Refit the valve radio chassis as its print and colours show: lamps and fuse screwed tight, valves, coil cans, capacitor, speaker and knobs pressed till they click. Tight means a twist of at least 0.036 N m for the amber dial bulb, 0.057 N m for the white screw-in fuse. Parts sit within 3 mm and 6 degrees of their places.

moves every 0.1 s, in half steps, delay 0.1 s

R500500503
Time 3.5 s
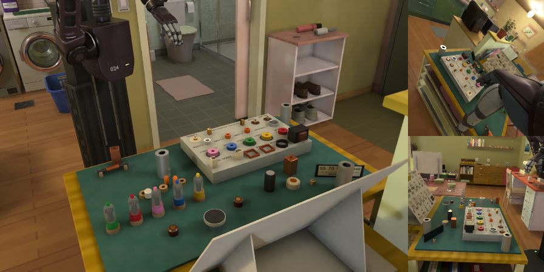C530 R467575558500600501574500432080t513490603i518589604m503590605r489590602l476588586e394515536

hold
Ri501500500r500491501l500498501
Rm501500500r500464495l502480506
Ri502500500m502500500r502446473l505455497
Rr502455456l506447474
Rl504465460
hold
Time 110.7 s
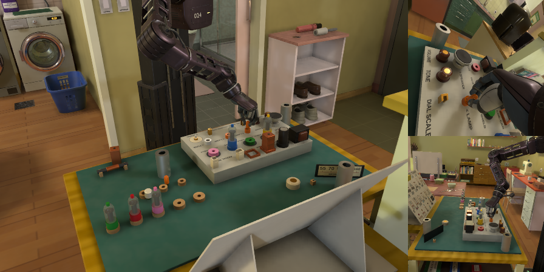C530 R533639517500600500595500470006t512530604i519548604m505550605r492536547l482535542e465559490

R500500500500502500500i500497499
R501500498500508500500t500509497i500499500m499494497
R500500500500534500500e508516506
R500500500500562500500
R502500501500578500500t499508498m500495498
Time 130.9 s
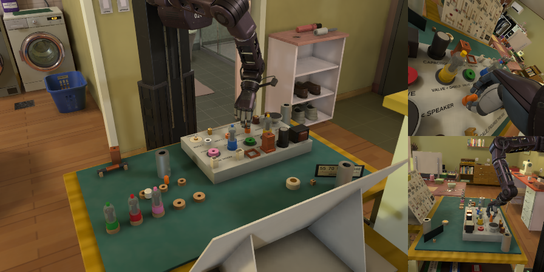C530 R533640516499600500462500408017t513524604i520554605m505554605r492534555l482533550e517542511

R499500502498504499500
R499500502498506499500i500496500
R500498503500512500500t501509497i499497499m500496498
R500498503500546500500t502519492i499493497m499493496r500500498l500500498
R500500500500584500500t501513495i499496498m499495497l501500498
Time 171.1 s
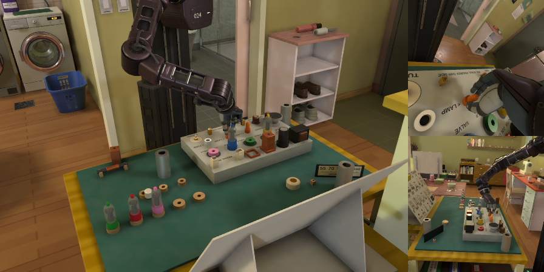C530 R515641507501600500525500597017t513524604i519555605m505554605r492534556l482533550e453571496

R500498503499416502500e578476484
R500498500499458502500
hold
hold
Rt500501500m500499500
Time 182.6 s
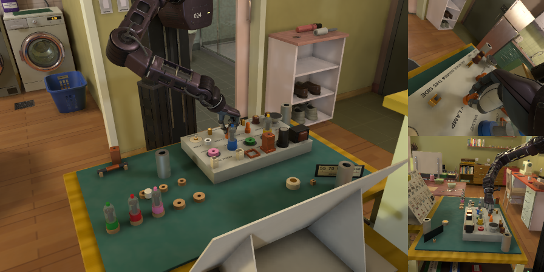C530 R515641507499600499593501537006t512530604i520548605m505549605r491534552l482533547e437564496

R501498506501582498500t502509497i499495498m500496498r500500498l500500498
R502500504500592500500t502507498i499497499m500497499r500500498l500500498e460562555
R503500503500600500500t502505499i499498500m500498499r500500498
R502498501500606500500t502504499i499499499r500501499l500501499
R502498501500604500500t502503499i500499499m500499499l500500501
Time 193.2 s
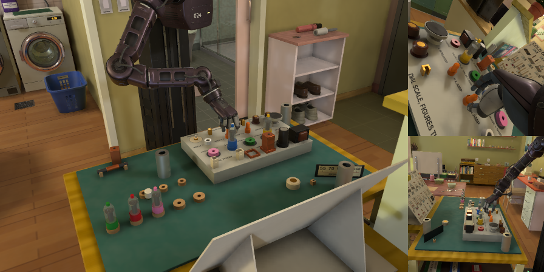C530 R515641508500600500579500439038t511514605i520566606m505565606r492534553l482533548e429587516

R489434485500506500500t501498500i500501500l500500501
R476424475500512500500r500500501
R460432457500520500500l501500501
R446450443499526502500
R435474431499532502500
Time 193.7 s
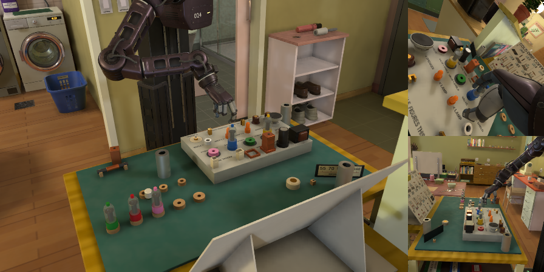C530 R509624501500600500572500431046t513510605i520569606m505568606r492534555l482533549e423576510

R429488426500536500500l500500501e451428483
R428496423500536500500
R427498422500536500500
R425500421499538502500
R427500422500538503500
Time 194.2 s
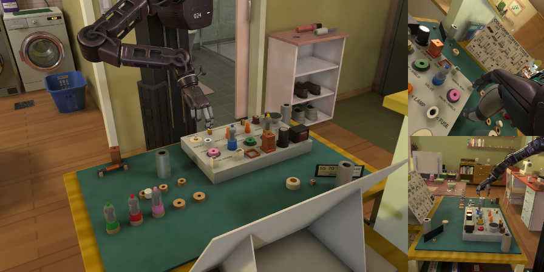C530 R490622481501600500547500412046t513510605i520569606m505568606r492534555l482533550e413558507

R427500422499536502500
R428500423500536500500e493438486
R428502423500536500500e497446487
R428504423499538502500
R432514426499536502500
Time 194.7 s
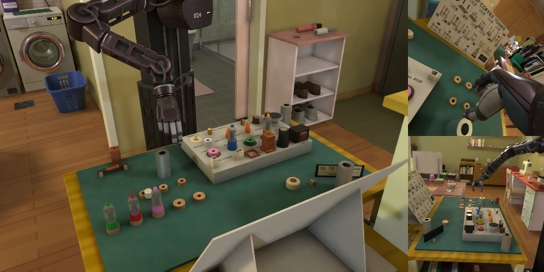C530 R471622460501600501516500401046t513510605i520569606m505568606r492534555l482533550e411545504

R433524430499532502500
R443542440499528502500
R456558453499522502500
R471572469500516500500
R482576480499510502500
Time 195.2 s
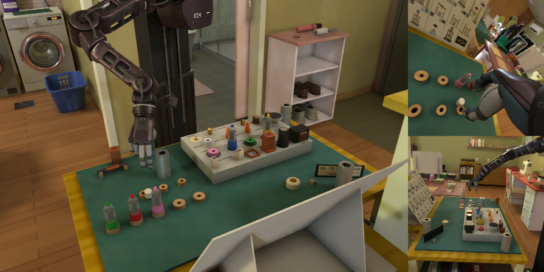C530 R456632444500600500490500400046t513510605i520569606m505568606r492534555l482533550e413559507

R494568492499506502500
R500556497
R502532501
hold
R502500501
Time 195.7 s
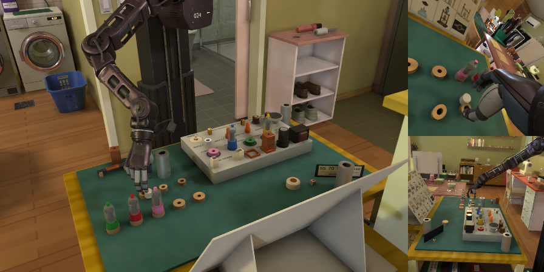C530 R454646442500600500487500401046t513510605i520569606m505568606r492534555l482533550e417570510

hold
Rt500505500i500495500m500495500
R504512498
R507526495t500505500m500494500
R507532495t500504500i500496500
R504530498t500508499i499494499m500495499l500500499
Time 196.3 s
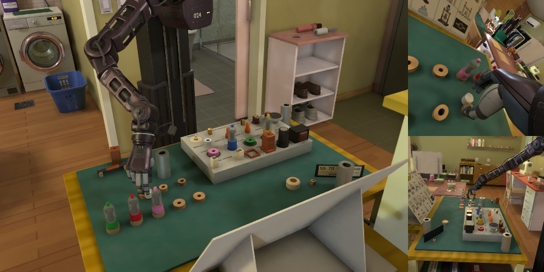C530 R455650441500600500487500401036t513514605i520564606m505563606r492534555l482533550e420574511

R502518501t500502500i500498500m500499500l501500500
hold
hold
R502500501t500504500i500494500m500495500
hold
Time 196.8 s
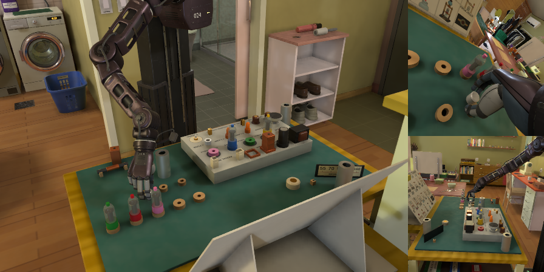C530 R455653441500600500487500401030t513518605i520561606m505561606r492534555l483533550e421576511

Ri500493500m500494500
Rt500504500i500496500m500495500
Rt500504500
Rt499500500i500498500m500499500
Rt500510497i499493498m500495498r500500499l500500499
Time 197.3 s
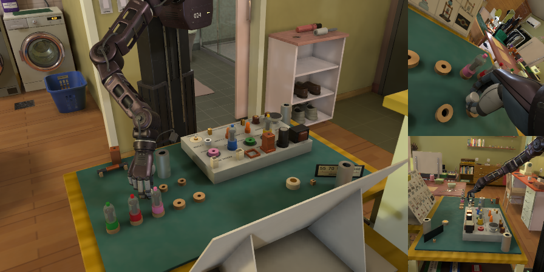C530 R455653441500600500487500401018t513523605i520554606m505554606r492534555l483533550e421576511

Rt502519493i498488496m500490495r500500497l500500498
R502496501t502521493m500490495
R500474503t502518494l500500498
R503448505500498500500t502516495m500492497r500500498l500500498
R512426517500492500500t502515495i499491497r500500498e461436484
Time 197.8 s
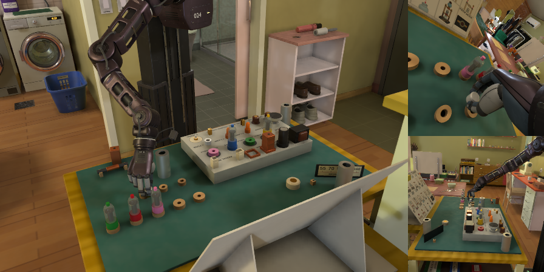C530 R455648441500600500487500401014t513525604i520552605m505552605r492534552l482533547e419572510

R523418532500486500500t501513496i499492498m500493498r500500498l501500498e458420481
R539428553500476500500t501512497i499493498m499494498r500500498
R551450570500468500500t501510497i499494498m499495498r500500498l500501498
R559472579502462501500t501508498i499495498m500496498r500500498l500500498
R562488582503460500500t501506499i499496499m500497499r500501498
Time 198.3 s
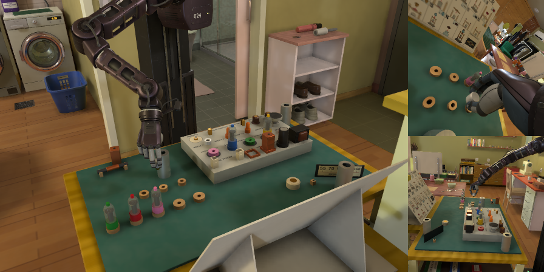C530 R465633455499600499510499400015t513524604i520551605m505552605r492534549l482534545e411556507

R564498583501460498500l500501499
R562500582500460500500t501508498
R561500583500460500500t500507498r500501499
R562498585501460498500t500506498m500498499r500501500
R562498582501462498500t500505499i500497499
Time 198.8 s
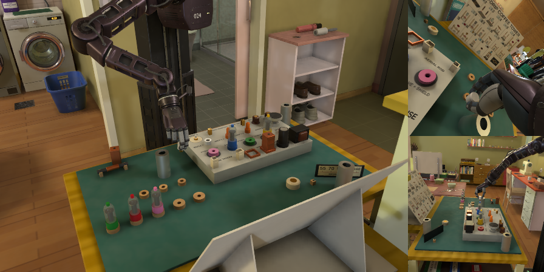C530 R481633476500600500544500410016t513524604i520552606m505553605r492535548l482535544e411559509

R564500583500460500500r500500501l500500501
R564500583500460500500t501509498i499495499m500496499
R562500579500462500500t501510498r499500500l501500500
R549508561501472498500r499501499l500500499
R533516542501480498500t501508498
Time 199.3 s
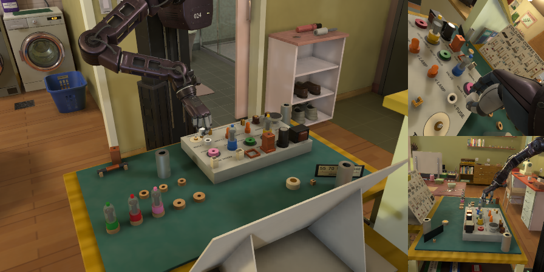C530 R496633496500600499570500429015t513524604i520552606m505553606r491535548l482535544e414570512

R515512523t501505499i499496499m500497499
R505504509500496500500t501504499m500498499r500500501l500500501
Rt500503499i500497499r500499502l501499502
R503500500r500499503l501499503
Rt500503500i500498499m500499500r500499503
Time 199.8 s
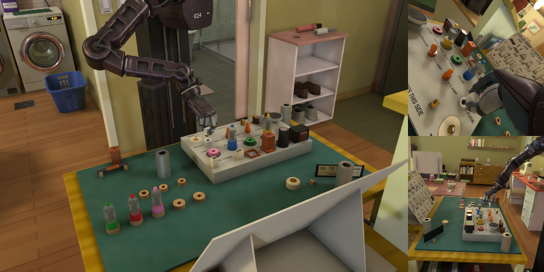C530 R497635498500600499574499432016t513523604i520551606m505552605r491535550l482534545e415572513

R502506501l500499502
R502512501t501506499i499497499
R503514503t501505499i499498499e506502499
R504512501t500504499e504502498
R503510500t500503499
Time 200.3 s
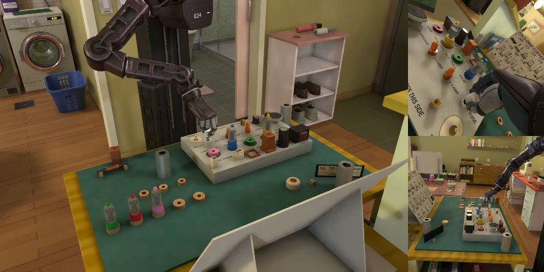C530 R498638498500600499574499432016t513523605i520552605m505553606r491535552l482533547e416573513

R502510501r500500501
R502508501t500502499i500498500l501500501
R502508501t501505499i500497500m500498499
Rt501508498i500496499m500497498l501501500
R502502501t501509498r500500498l500501498
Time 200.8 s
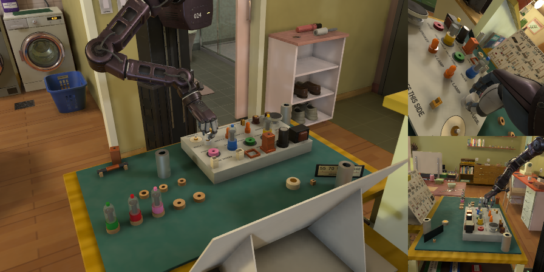C530 R498640498500600500574500432016t513523604i520552606m505552605r491535553l482533548e416574514

Rt500507499m500497499
Rt501508498i499496499
Rt501510498i499495499m500496499r500500498l500500498
Rt501508498i499496499m500497499
Rt501506498i499497499m500498499r500501498l500501499
R504498501t501505499i499498499r500501500
Rt501504499m500499499r500500501l501500501
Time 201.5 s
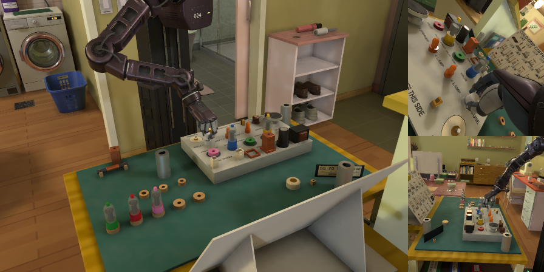C530 R498640498500600500574500432016t513522605i520551605m505552605r491535549l482535545e416574514

Rt501506499
Rt501509498i500497499m500498499
Rt501511497i500496499m500497499
Rm500496499r500501498l500501499
R502500501500502500500t502511497l500500498
R500500500500518500500t502510498
R502500501502548501500t502509498i499497499m500497499r500500498l500500499
R502500501502560501500t501508498m500498499r500500499
R502500501500546500500t501506498i499498499
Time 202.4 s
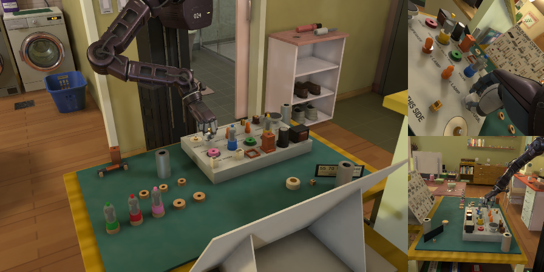C530 R498640498500600500558500418015t513523604i520551605m505552605r492536548l482534544e419582519

R502500501499526502500t501506499r500500501l500500501
R502500501499518502500r500499502l501500502
R502500501500516500500t501510498i499496499m500496499
R502500501500516500500t502512497i499495499r500500499l501500500
R502500501500516500500t501511497l500500499
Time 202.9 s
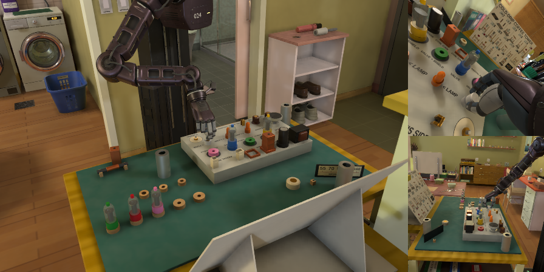C530 R498640498500600500538500407015t513523605i520551605m505552605r492535550l482534545e421588524

R502500501500516500500t501509498l500500498
R514496501500514497500t501506498i500496499m500497499l500500499e519532534
R523494501498514496500t501505499i500497499m500498499r500500501e541578608
R503498500499514502500t502504499i501500500r500500502l500500502e554592658
R483506502501512506500t500502499i500501500r500499503e537556619
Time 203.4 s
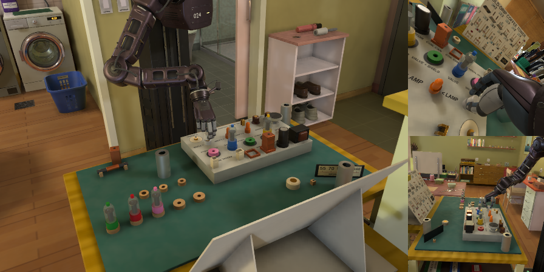C530 R500639498502600500525499403012t514525604i520548605m505551605r492535548l482534544e429601543

Rt498500500m500499500r500499503l500499503e513516547
Rt496501500i499499500m500496499
Rt497506499i499497499m499493498
Rt498506499m500496499r500500499
R499500502499498502500t500503499i500499500m500500499r500500499l500500499
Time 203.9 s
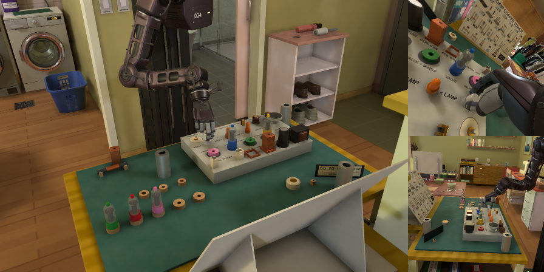C530 R498640498500600500521500402015t515523605i520550605m505552605r492534552l482533547e431604549

R499500502499484502500t501499499i500502500m500503500
R499502502500446500500t501497500i500504500m500505500
R499502502500410500500t500496500i500504500m500505501
R497500503500396500500m500504500
R500500503500390500500t499499500i500503500m500503500r500500501
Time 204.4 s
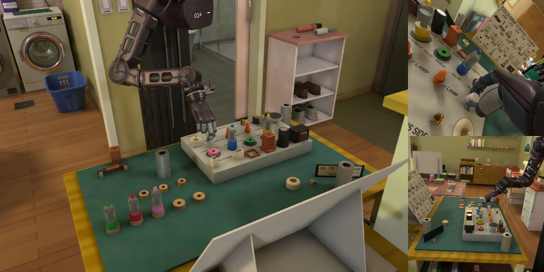C530 R497640498499600499560500420022t516520604i520554605m506558606r492534551l482533546e418592536

R505498504501388498500t500501500
R503498503503396500500t499501500i500503500l500500501
R500498500503408500500t498501500i500503500r500500502
R495498496502422501500t498500500m500499500l501500503
R494498495500426500500l501499502
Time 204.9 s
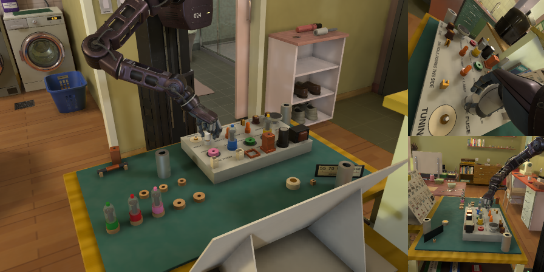C530 R498641498500600500600500497026t515520604i520558605m505560606r492534552l481533547e418565506

R497498497500420500500r500500502l500500501
R499498502500416500500t499500500l500500501
R503498503500406500500l500500501
R502500501500400500500r500500501
R502498501500392500500l500500501e573528480
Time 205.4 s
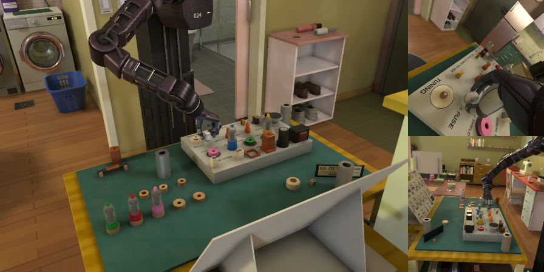C530 R498640498500600500575500566026t513520604i520558605m505559606r492534555l482533549e429569502

R502500501500394500500e578506471
R502498501499398502500e583490465
R500500500499408502500e578478465
R500500500499412502500e579460464
R499500502499410502500e584446463
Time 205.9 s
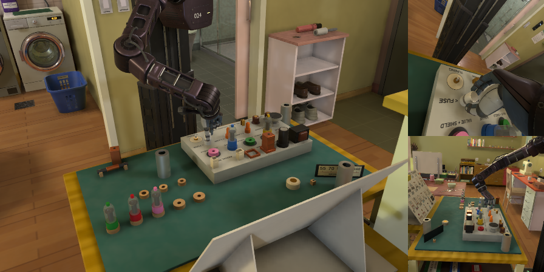C530 R498640498501600501496499600026t513520604i520558605m505559606r492534555l482533550e449566494

R500498500499408502500e587442470
R499498502499404502500e587446479
R499498502499398502500e583450488
R499500502499394502500e582452495
R499500502500394500500e580454501
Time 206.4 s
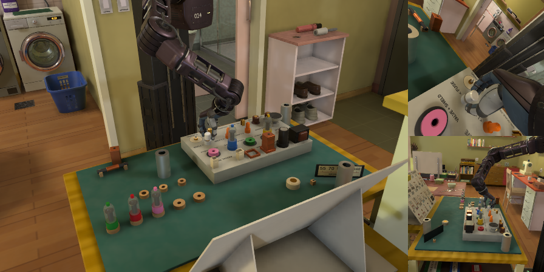C530 R498640498500600500422500562026t513520604i520558605m505559606r492534555l482533550e471553489

R499500502500394500500e569454505
R497498503499394502500e556466507
R497498503499394502500
R497498503499402502500
R497500503500438500500
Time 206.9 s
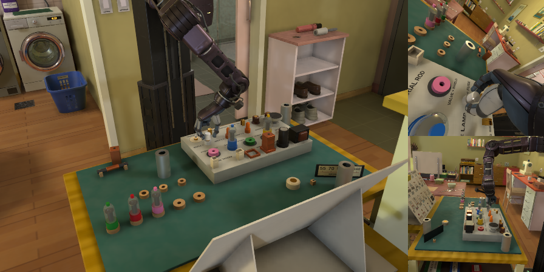C530 R498640498500600500404500472026t513520604i520559605m505559606r492534555l482533550e484545490

R500500503500474500500
hold
hold
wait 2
R497500503
hold
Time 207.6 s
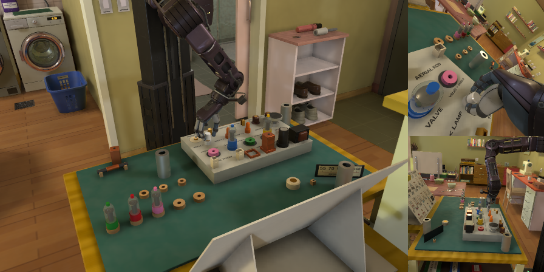C530 R498640498500600500411500454026t513520604i520559605m505559606r492534555l482533550e484545490

R497500503
Re504496501
hold
hold
R500498503500502500500t500505500i500495500m500495500
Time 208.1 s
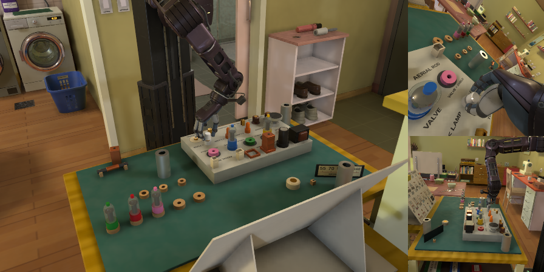C530 R498640498500600500411500454026t513520604i520559605m505559606r492534555l482533550e485544490

R500498503500504500500
R499498502500506500500
R499500502500512500500t501510498i499496499m500495498
R500500503498548499500t502519494i499492498m499491496r500500497l501500498
R500500503500588500500t502522492i499491497m499490495
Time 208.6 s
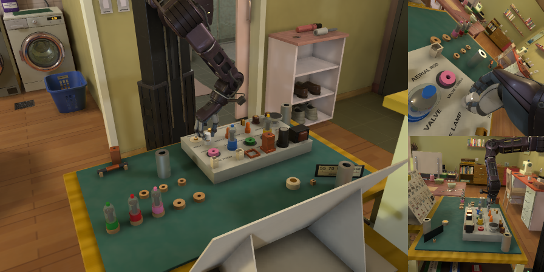C530 R498640498500600500408500461016t513524604i520553605m506554605r492534555l482533550e484545490

R499498502500612500500t501517493i499493497m499492496
R499498502500614500500t501515495i499492498m500492497r500500498l501500498e462514492
R499498502500614500500t501513496i499494498m500493498r500500498
R500498503500614500500t501514496i499493498r500500498l500500498
R500498503500614500500t501513496i499494498r500500498l500500498e439510492
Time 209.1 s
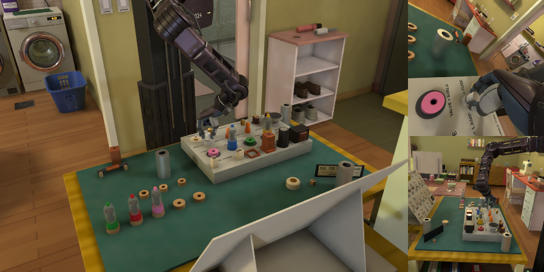C530 R498641498500600500416500555015t513525604i520553605m505553605r492534551l483533547e473549488

R500498503500614500500t501511497i499495499m500494498r500500498
R500498503500614500500t501509498i499496499m500496498r500500498l500500498e430500494
R500498503498616499500t500507498i499497499l500501498
R500500503498614499500t500506499m500497499r499501499l500501499
R500500503501612498500t500505499i500498499
